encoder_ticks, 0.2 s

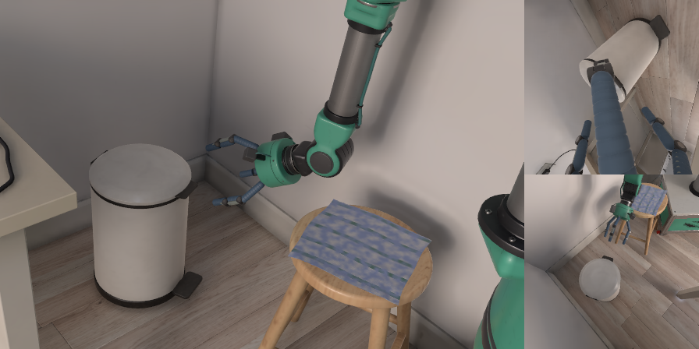R joints -28 84 6 85 -38 -51 90, 711 520 434, 37 74 -56, -19 -53 -83, 128. Torso joints 70. Camera -473 471 1264, 82 -3 -57, 4 -99 12
1731,3005,2112,3012,1618,1462,3077,128,70

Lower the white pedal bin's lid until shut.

1734,2997,2114,3022,1619,1457,3074,128,70
